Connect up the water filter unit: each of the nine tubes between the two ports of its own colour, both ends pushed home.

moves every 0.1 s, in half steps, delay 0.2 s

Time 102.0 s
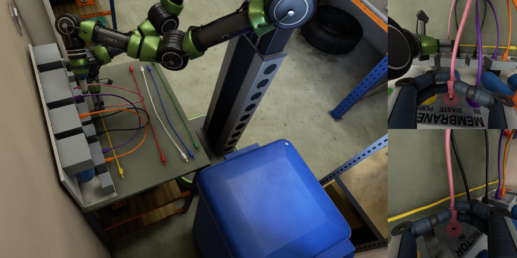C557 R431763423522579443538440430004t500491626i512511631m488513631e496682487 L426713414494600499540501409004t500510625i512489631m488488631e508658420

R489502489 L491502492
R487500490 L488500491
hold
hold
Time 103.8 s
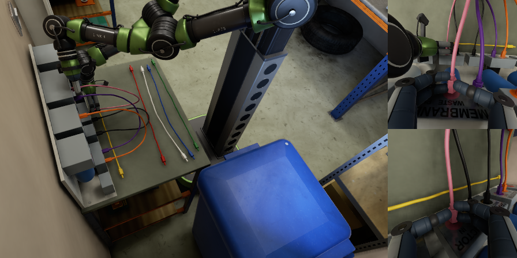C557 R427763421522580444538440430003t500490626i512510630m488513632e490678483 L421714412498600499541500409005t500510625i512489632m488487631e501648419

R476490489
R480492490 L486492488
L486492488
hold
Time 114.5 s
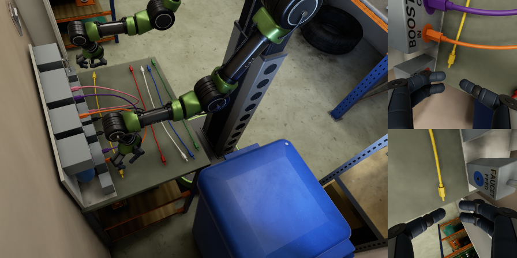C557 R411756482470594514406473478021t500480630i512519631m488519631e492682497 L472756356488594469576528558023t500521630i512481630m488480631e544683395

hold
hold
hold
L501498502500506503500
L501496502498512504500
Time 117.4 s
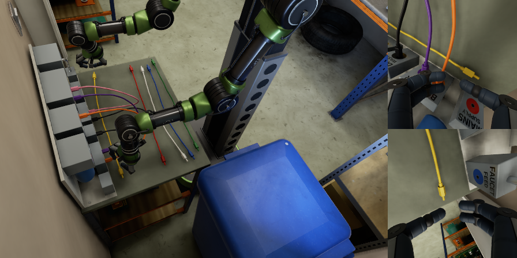C557 R411756482470594514406474479021t500480630i512519631m488519631e492682496 L463758361461590517557539428023t500521630i512481630m488480631e553687399

L494500502500542503500
L494500502500534503500
hold
hold
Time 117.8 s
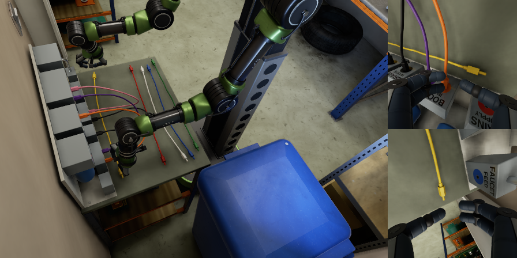C557 R411756482470594514406474479021t500480630i512519631m488519631e492682496 L462759362464590526537539416023t500521630i512481630m488480631e553686398

hold
L503498500500502500500
hold
hold
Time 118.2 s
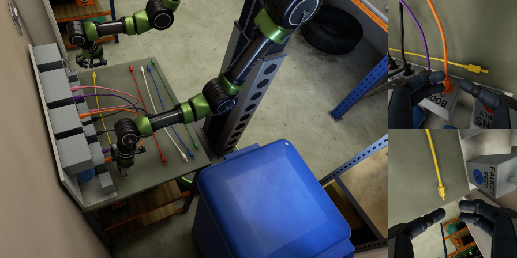C557 R411756482470594514406474479021t500480630i512519631m488519631e492682496 L461759362465590528533539414023t500521630i512481630m488480631e552686397

hold
L496514498496502508500
L488532494494504515500
L484554492490506520500
L483562491492508522500
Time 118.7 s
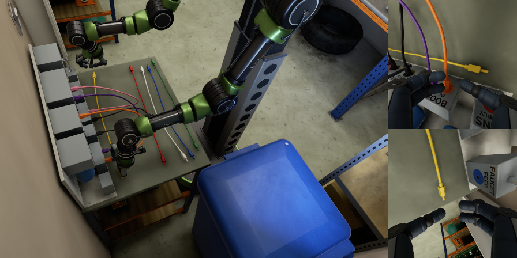C557 R411756482470594514406474479021t500480630i512519631m488519631e492682496 L461759361464589527532539414023t500521630i512481630m488480631e553686398

L491558495492506516500
L501550502
L513544510i500503501m500497506
L524538517i500505501m500496507
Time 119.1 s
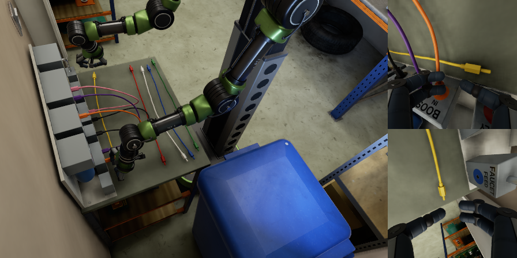C557 R412756482470594514406473479021t500480630i512519631m488519631e492682496 L459766360455586525524539411023t500521630i512478630m488484626e554686397

L536534523i500506502m500495508
L542528528m500493509
L549520533i500504501m500492509
L538498529t500501501i500503501m500491508
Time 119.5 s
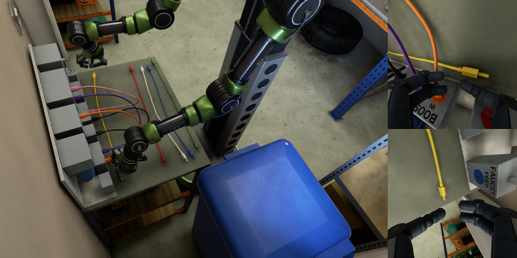C557 R411756482470594514406474479021t500480630i512519631m488519631e491682496 L461767360453584526523540411020t500521630i512480631m488486626e557688399

L530468522498498497500t500503502
L517442512499492498500i500499499m500491504
L507442505500478497500i500498499
L504458499502466496500m500495501
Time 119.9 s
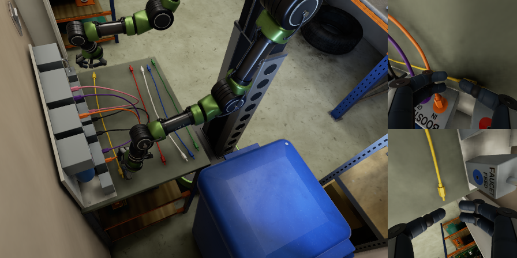C557 R411756482470594514406474479021t500480630i512519631m488519631e492682497 L466767364455586525525539411021t500520629i512484632m488481634e563689402

L505480496503456495500i500498500m500502497
L506490495503452495500m500505496
L508492494505450496500m500505496
L508492494505450496500
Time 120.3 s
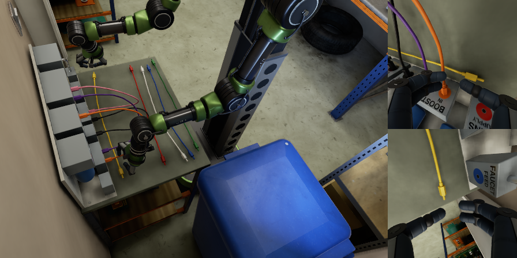C557 R411756482470594514406474479021t500480630i512519631m488519631e492682497 L467761364453586517541539418024t500521630i512482631m488477634e564690403

L508492494505450496500
L506494495505450493500
L506496495505450493500
L506496495505450493500
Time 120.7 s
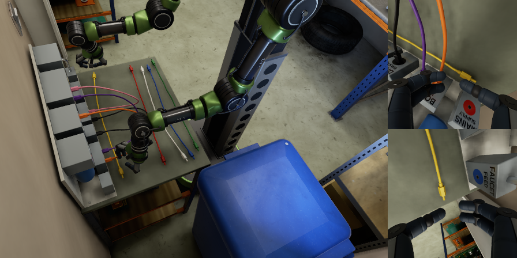C557 R411756482470594514406474479021t500480630i512519631m488519631e492682496 L468759362451587506563540433023t500521630i512481631m488481631e563689403

L506494495503450495500
L506494495505450496500
L506494495505450496500
L506494495506450495500
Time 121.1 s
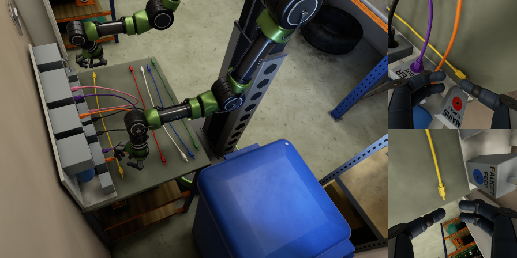C557 R411756482470594514406474479021t500480630i512519631m488519631e492682496 L469759361454589495580539454023t500521630i512481631m488481631e560689403

L506494495505450493500
L505494493505450493500
L506494495503450495500
L506494495505448496500
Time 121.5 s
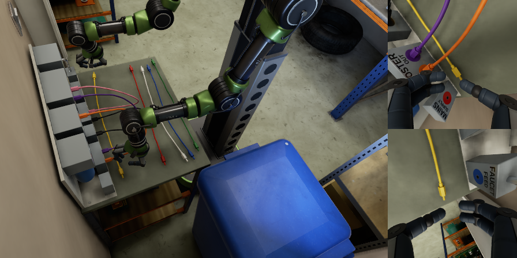C557 R411756482470594514406474479021t500480630i512519631m488519631e492682496 L469758360459590485590538479023t500521630i512481631m488481631e556688401

L506494495505448496500
L505494493506450495500
L505494493506450495500
L505494493506450495500
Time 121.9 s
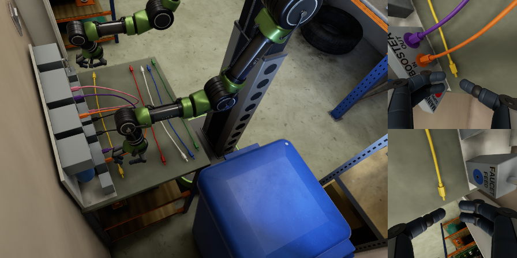C557 R411756482470594514406474479021t500480630i512519631m488519631e492682496 L470758359467591477593536507023t500521630i512481631m488481631e552686400

L505494493505450493500
L505494493503450495500
L505494493503450495500
L506494495505452496500
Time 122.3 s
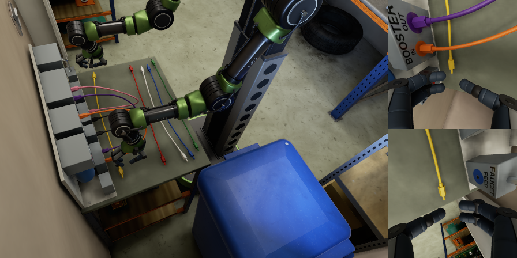C557 R411756482470594514406474479021t500480630i512519631m488519631e492682496 L471757358477593472589532533023t500521630i512481631m488481631e548685398

L505494493505460496500
L505496496503468498500
L503496498503480498500
hold
